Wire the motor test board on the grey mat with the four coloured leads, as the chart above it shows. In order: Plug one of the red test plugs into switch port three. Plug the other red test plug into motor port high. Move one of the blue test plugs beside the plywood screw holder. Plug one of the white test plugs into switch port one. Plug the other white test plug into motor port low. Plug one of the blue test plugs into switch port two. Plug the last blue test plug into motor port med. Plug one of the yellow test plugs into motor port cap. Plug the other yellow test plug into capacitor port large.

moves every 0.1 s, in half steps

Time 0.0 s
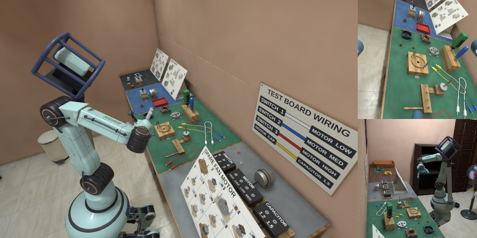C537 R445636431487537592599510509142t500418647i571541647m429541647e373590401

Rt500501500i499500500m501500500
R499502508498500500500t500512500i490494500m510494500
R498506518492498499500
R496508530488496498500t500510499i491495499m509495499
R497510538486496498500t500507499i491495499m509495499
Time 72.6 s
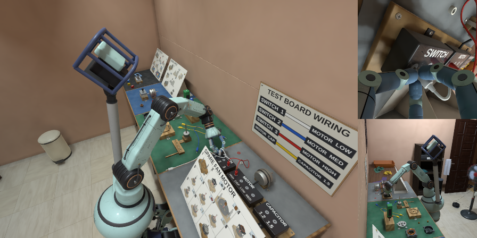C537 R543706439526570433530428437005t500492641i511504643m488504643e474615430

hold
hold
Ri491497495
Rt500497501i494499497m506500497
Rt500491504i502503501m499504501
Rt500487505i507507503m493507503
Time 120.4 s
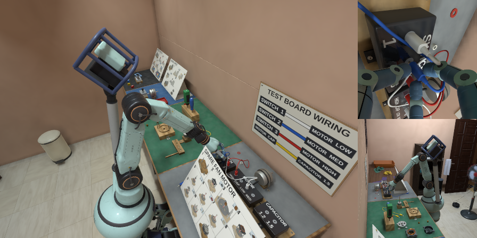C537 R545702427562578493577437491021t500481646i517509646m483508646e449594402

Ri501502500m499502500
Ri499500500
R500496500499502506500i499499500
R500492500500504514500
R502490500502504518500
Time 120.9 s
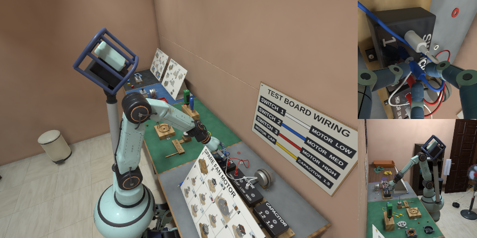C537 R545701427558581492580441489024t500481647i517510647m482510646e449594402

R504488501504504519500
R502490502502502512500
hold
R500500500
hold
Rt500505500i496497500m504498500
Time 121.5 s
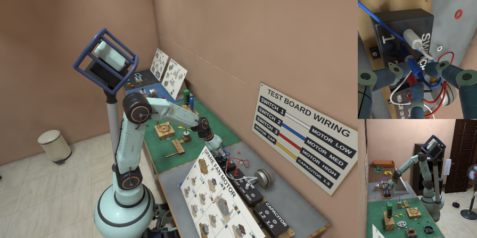C537 R545699427551586492585449487024t500481647i517510647m482510646e450594402

R502500498
R502502498t500505500i495497500m504498500
R500510498t500504500i495498500m504498500
R496520499t500503500m504498500
R496522501t500502499i497498498m502499499
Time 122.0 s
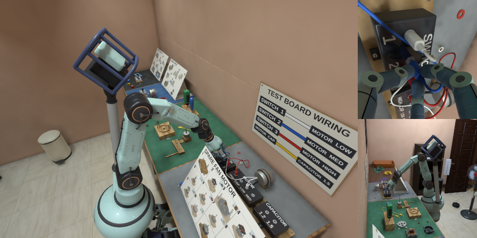C537 R545701426551586492585449487011t500488647i512507647m487508647e451595402

R498522502t500505497i492495495m507496496
R500516500t500505497i490495494m509495495
Rt500505498i489495495m510495495
R500496498t500504499i489495495m511495495
R502488498t500503498i488495494m512495494
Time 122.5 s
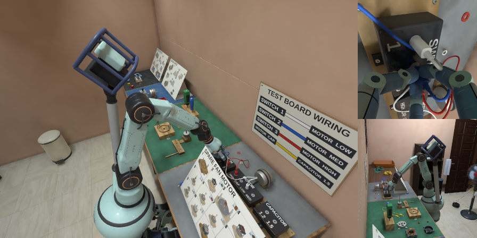C537 R545704427551586492585449487005t500494644i511504646m487505646e452595403

R502486498t500504498i486495493m513495493
R502486500t500505497i485495492m514495492
Rt500506497i484495491m515495492
Rt500506497i483494491m516494492
R500500500t500506497i483494490m517494491
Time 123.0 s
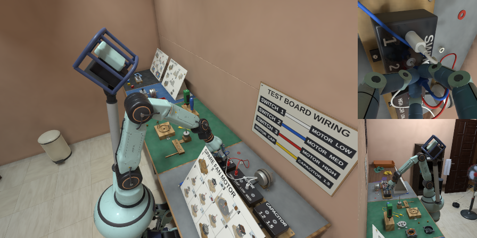C537 R546702426551586492585449487004t500494643i511503646m488504646e451595402

hold
hold
R500502500
R500506500
R500510500
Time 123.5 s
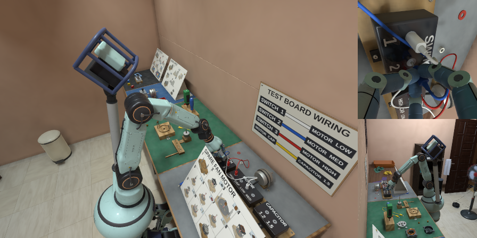C537 R546702426551586492585449487003t500495643i511503646m488504646e452595402

R500510500
R500512500
R500514500
R502512498
hold
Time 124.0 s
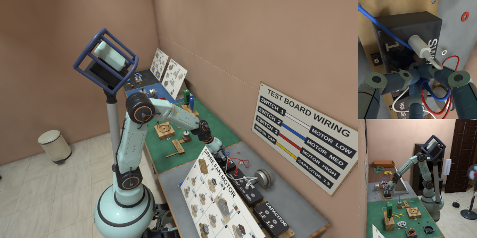C537 R546704427551586492585448487003t500495643i511503646m488504646e453595403

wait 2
Rt500501499i488496494m512496494
Rt500493502i497502498m503501498
Rt500486503i505506500m496505500
Rt500486504i506507501m495506501
Ri506507502m495506502
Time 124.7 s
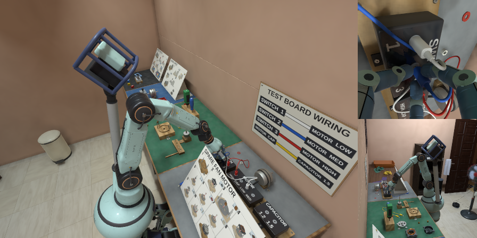C537 R546705426551586492585449487017t500483646i515507646m485508646e453595403

R500498500t500497501i504505501m497503501
R500482500i501501500m499501500
R502464500
R500470500
Ri499499500
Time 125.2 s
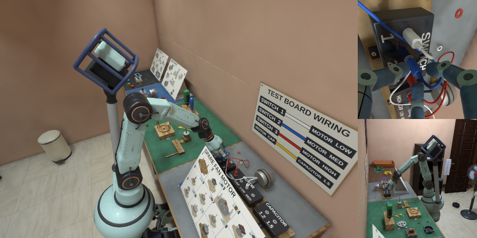C537 R546700426551586492585449487025t500480647i518511647m483510646e450594402

hold
Rt500506499i496497500m504498500
Rt500506500i496497500
Rt500505500i496497500m504497500
Rt500504500i496497500m504497500
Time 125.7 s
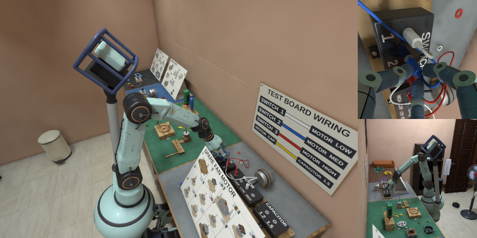C537 R546700426551586492585449487016t500485647i514508647m486509647e450594402

Ri496498500m504497500
Rt500504498i496498498m504498498
Rt500501500i498499500m502499500
Rt500504498i494497497m505497497
Rt500508496i489494494m510494494
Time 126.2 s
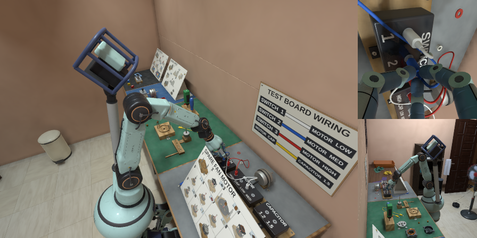C537 R546700426551586492585449487005t500490646i510505646m490505646e450594402

Rt500506498i492496496m508496496
Rt500503499m507497497
hold
R500510500t500501500i494498497m505498497
R498520500m506498497
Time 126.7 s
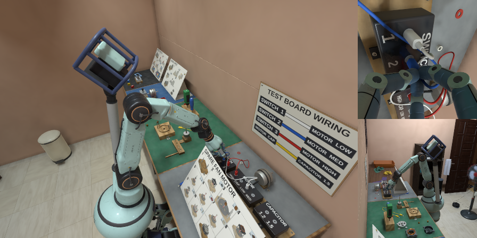C537 R546700426551586492585448487000t500496643i508505646m491504645e450594402

R498524500t500503499i490495495m510495495
R500526500t500501500i491495495m508496496
R500526500t500498501i493496497m506496498
R502520498m506496497
R502510498
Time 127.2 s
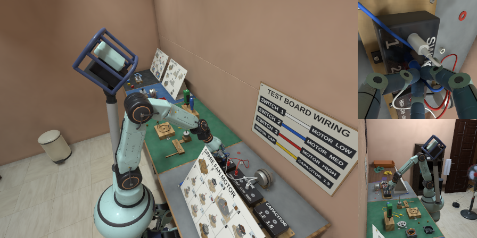C537 R545702427552585492584448487002t500495644i509507646m490506646e451595402

R504498499t500500499i493494496
R504494499t500501500i493495496m507496496
R502494498t500502499i492496496m508497496
Rt500503499i491498496
R502498498t500501499i493498496m506498497
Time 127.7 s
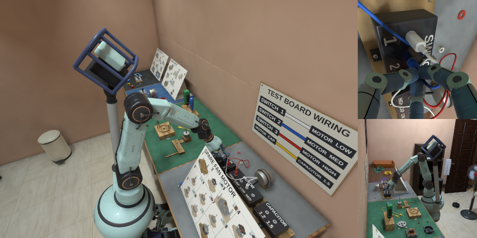C537 R546701426551586492585449487001t500494644i509503646m491504645e451595402

Rt500502499i492497496m507497497
Rt500503498i491497495m508497496
Rt500504498i491497495
Rt500501499i494499496m505499497
Rt500494501i501503499m498503499
Rt500488502i507506501m493506501
Ri508507502m492507502
hold
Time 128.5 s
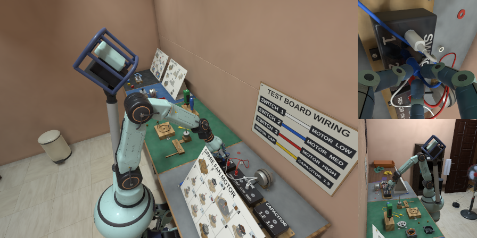C537 R546701426551586492585449487016t500483646i514508646m487508646e451595402

Rm497502501
Ri501501500
Rt500496500i503502500m496502500
R498494502
R496486501
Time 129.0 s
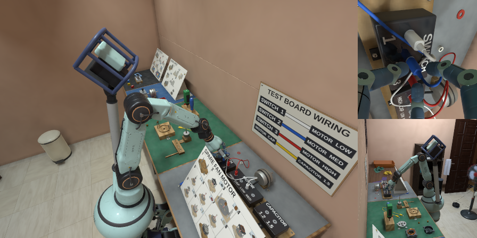C537 R546700427551586492585449487028t500478646i519511647m481511647e451595402

R494478501
R490468501
R488456502
R482450500498498500500
R461450489482492502500
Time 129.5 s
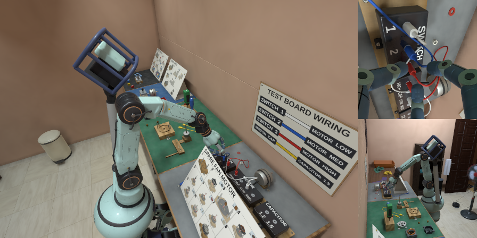C537 R541690426551585491585448490029t500478646i520511647m480512647e444592399

R441452476461484503500
R447460473452484510500
R463468477453490522500
R484474484457496535500
R497478490460502543500
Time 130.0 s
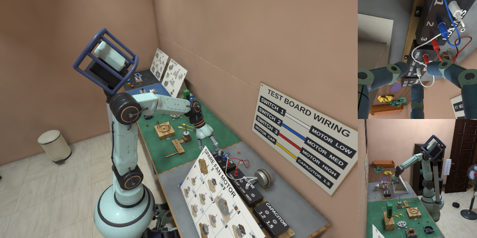C537 R531680419537585462593467517029t500478646i520512647m480512647e440591398

R501484496465506548500
R496488503471506549500
R485494508479504552500
R470498512485500554500
R452504510488496557500
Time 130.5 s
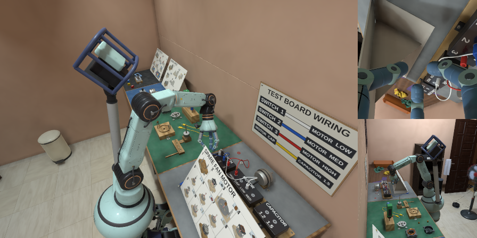C537 R525677420496582443597517518029t500478646i520512647m480512647e457598409

R436512508493490556500
R423526502499486554500
R416540493505482553500
R427556488511478552500
R446570485516476548500
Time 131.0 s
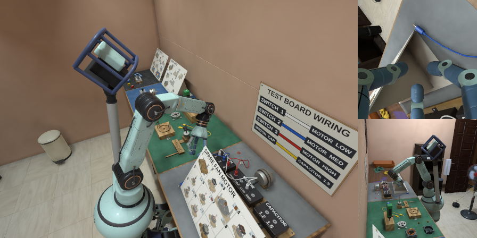C537 R504687419467575442573559535029t500478646i520512647m480512647e461600412

R476586485519470543500
R504592486522468535500
R517582490521472527500
R521562493516478518500
R513534496509488509500
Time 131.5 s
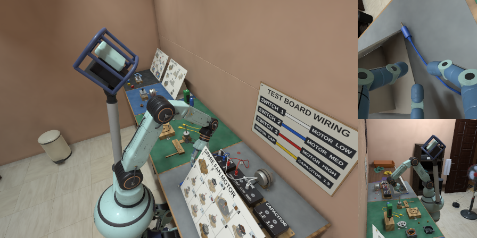C537 R506707416461574445544568559029t500478646i520512647m480512647e471607415

R504510499504496503500
hold
hold
R488520482
R477540463
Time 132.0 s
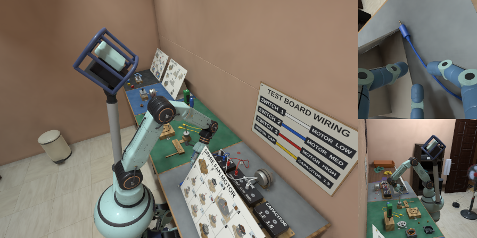C537 R504711414461574446543567560029t500478646i520512647m480512647e472608415

R475542458
R478536465
R486528480
R495520495
R494510511500496500500
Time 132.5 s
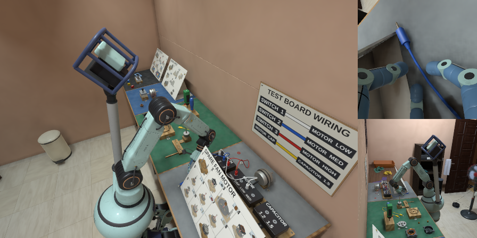C537 R500719408461574445543567560028t500478646i519510646m479510646e473608414

R489504523500494500500
R481502536500490500500
R478502545500488500500i502503501m502504500
R479502550502486500500i503504501
R481502550502486500500
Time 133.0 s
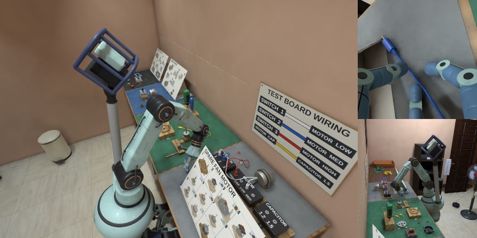C537 R495719418467574442536567565027t500478646i518509646m480509646e470608418

R485502552500488500500m502505501
R489502553500488500500i504505502m502505501
R492502545502490500500m501506501
R495500536502492500500i504505502m501506501
R497486522i504506502
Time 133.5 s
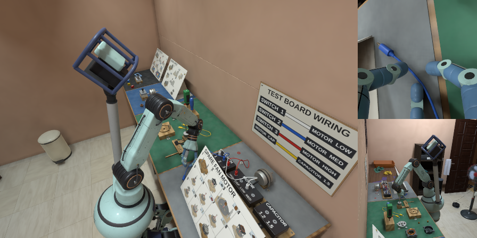C537 R493718429473574439530567568028t500478646i520511646m482511646e469609424

R499468506500498500500m500506501
R496450485500492502500i501501500m499501500
R494442469498486502500i498497499m498497500
R493450461498486500500
R493464465498490502500
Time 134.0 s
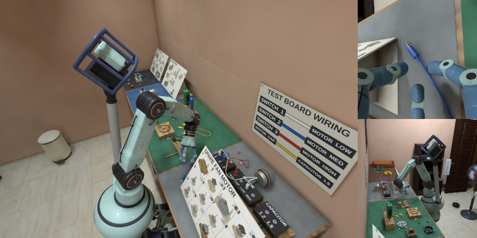C537 R492706423479574436524567570030t500478646i520512647m480512647e461602417

R497480479498494502500m500499500
R499494494
hold
hold
R495516475500508500500
R490532452500516500500
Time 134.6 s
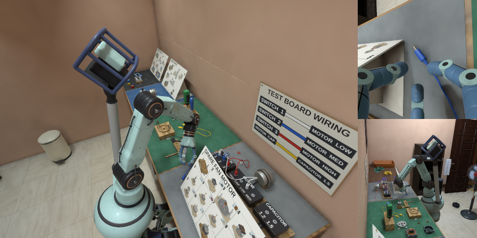C537 R491705419478573436523568569030t500478646i520512647m480512647e459601415

R488538452498518500500
R491536462498518500500
R493534475500514500500
R496532485500510500500
R497530492
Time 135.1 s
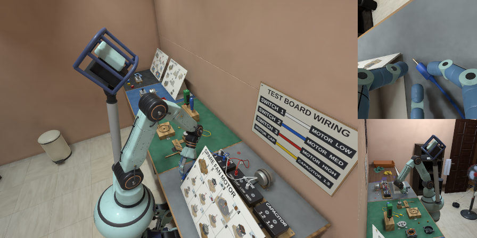C537 R489715410468573439533569565030t500478646i520512647m480512647e464603414

R499528494
R499522496
R500512500
R498510498
Rm500504501
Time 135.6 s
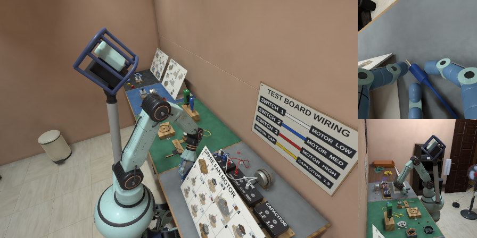C537 R489719410468573439534569565027t500478646i520507645m480507645e467605416

Ri500505502m500506501
Ri500506502m499506502
R499506496500500500500t500504500i497503502m504503502
Rm504502501
R499508496t500502500i497502500m503502500
R499510496t500506498i491499497m509499497
Rt500510495i486496494m514496494
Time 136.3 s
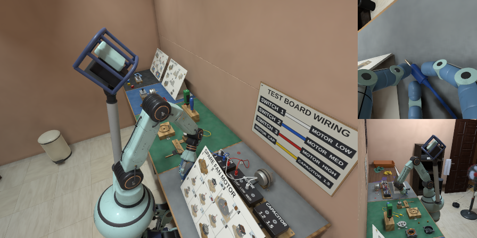C537 R489720409468573439534569565014t500484645i514504644m486504644e467605416

R498506498t500512495i484496493m515495493
Ri488497495
Rt500505498i488497495m512497495
hold
Rm512497494
hold
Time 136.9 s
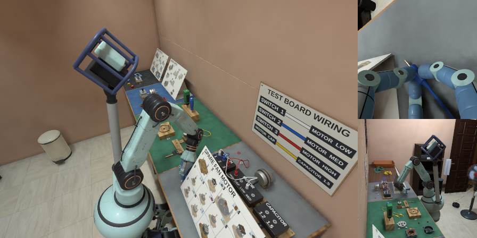C537 R488720409468573439534569564008t500488643i512503643m488503644e467605416

R498498500i488497494
R498494500
R500490500m513497494
R500486500t500502499m513497493
R500482500i487497493
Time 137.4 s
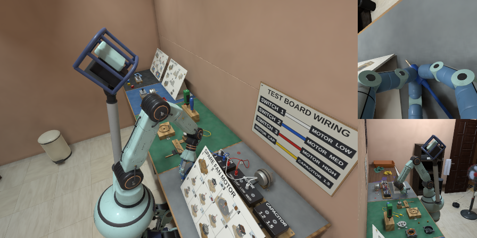C537 R488718409468573439534569565007t500491642i512503644m488503644e466604415

R500478500
R500470500
R500464500t500501500m514497493
R500462500i487498493
R500464500m514498493
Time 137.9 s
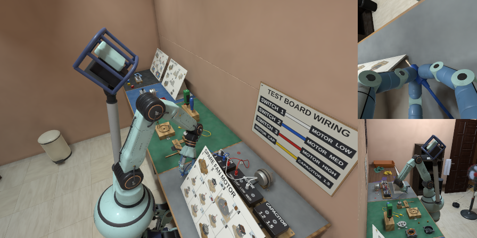C537 R488710409469573439534568565007t500490643i512503643m488503644e461600412

R500478500i486498493
R500492500
hold
hold
R517482510497512494500
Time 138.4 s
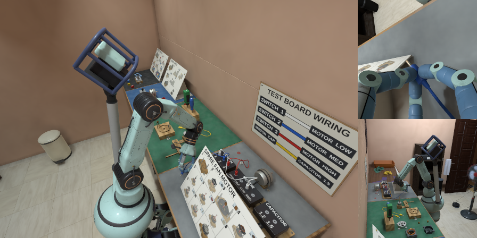C537 R489706410468573439535569564007t500490643i512503643m488504644e459599411

R533464523494526485500m515498493
R544446530491536477500
R552434535488542470500
R554428533488546468500i485499493m515498492
R555428529488544466500
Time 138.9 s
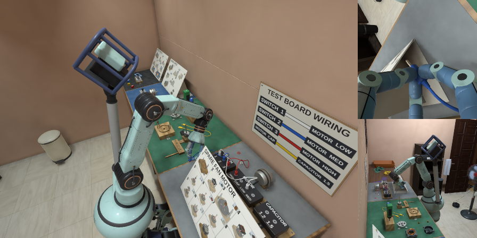C537 R502690418466576445571559538007t500491643i512504644m488504644e460600411

R556434518487542464500
R557440508487542464500t500500501
R561448496487542462500i485498492
R565456484487542462500
R568468471487542462500m516498492
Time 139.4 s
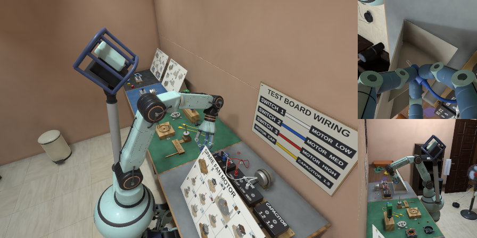C537 R519675418472581449595532498007t500491644i512504644m488504644e463601410

R572476459485540462500t500500499
R574484447485540462500
R575492435485540462500i484499492
R577500423483538461500t500499501
R576504417483538461500m516498491
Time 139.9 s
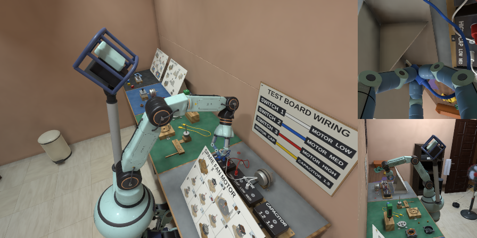C537 R538672403480582447593498463007t500490643i512504644m488504644e470604408

R572506411483540459500
R567508406483540459500
R563510407485540462500
R560512409485540462500
R555518419485540462500t500506497i487495494m513495494
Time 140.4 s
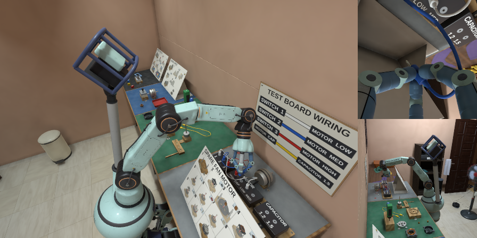C537 R557675376487580441560459432007t500490644i512504644m489504644e479610402

R549524434485540464500
R548534454485540462500
R546546474487540462500t500505498i486496493m514495493
R541562497487540462500
R532574514487540464500
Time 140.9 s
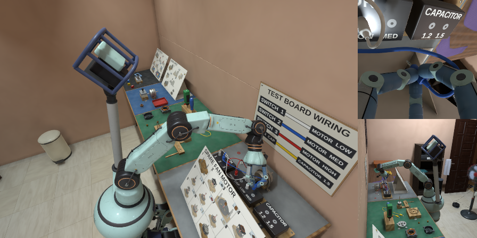C537 R569687368490575435512436424005t500493643i512503644m488504645e490620400

R519570521488530470500i485496493
R508556519491520479500
R502532512495510489500
Rt500505498i485495492m515494492
hold
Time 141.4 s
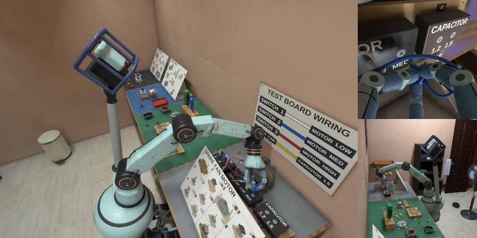C537 R571697371491573432494432427004t500493643i512503645m488504645e495626403

hold
hold
hold
R501510504498500500500
R505520509496500497500
R501520504496500497500
